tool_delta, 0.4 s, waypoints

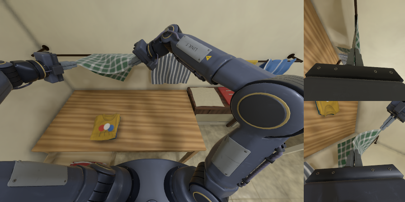R -98 250 461, -78 55 30, -62 -76 -19, 2. L -380 252 455, 31 33 89, 17 -94 29, 2. Base. Head 0 49. Camera 1597, 0 75 66, 100 0 0

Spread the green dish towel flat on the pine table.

R521541465502500517498 L489531451505502497498 B500500501 E499500
